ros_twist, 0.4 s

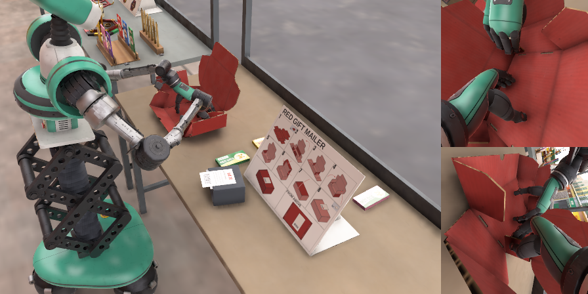R 536 -106 46, 50 0 -87, -10 99 -5, 0, tips 13 40 123, 20 53 126, 6 51 125, -13 47 121, -27 48 109. L 501 25 17, 1 -1 -100, -71 70 -1, 82, tips 14 1 124, 21 -96 125, 5 -96 125, -12 -96 122, -28 -97 106. Base. Camera -134 -1527 1111, 36 71 -61, 89 -46 0

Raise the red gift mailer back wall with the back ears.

right_twist: {linear: {x: -0.018, y: -0.007, z: -0.037}, angular: {x: -0.02, y: 0.06, z: 0.00}}
right_gripper: {position: 0.000}
right_thumb: {thumb_x: 0.000, thumb_y: 0.000, thumb_z: 0.000}
right_index: {index_x: -0.001, index_y: -0.001, index_z: -0.003}
right_middle: {middle_x: 0.001, middle_y: 0.003, middle_z: 0.002}
right_ring: {ring_x: -0.001, ring_y: 0.005, ring_z: 0.002}
right_little: {little_x: 0.000, little_y: 0.000, little_z: 0.000}
left_twist: {linear: {x: 0.000, y: 0.000, z: 0.000}, angular: {x: 0.00, y: 0.00, z: 0.00}}
left_gripper: {position: 0.067}
left_thumb: {thumb_x: 0.004, thumb_y: 0.001, thumb_z: 0.001}
left_index: {index_x: 0.000, index_y: 0.000, index_z: 0.000}
left_middle: {middle_x: -0.003, middle_y: 0.000, middle_z: -0.002}
left_ring: {ring_x: 0.000, ring_y: 0.000, ring_z: 0.000}
left_little: {little_x: 0.000, little_y: 0.000, little_z: 0.000}
cmd_vel: {linear: {x: 0.000, y: 0.000}, angular: {z: 0.000}}
